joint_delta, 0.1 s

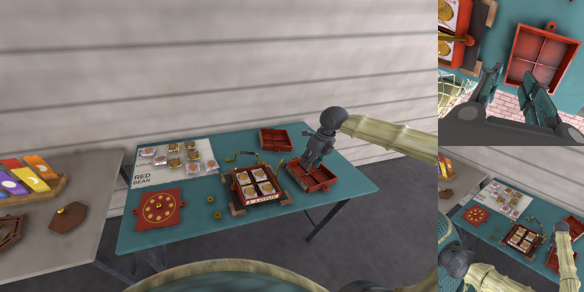R joints 123 85 54 120 91 86 -155, 562 -502 147, 0 1 -100, 15 -99 -1, 40. Torso joints 618. Base. Head -10 41. Camera 133 -16 694, 74 -13 -66, -17 -98 0

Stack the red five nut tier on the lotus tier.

R488494485441488482432500 B500500500 E501500
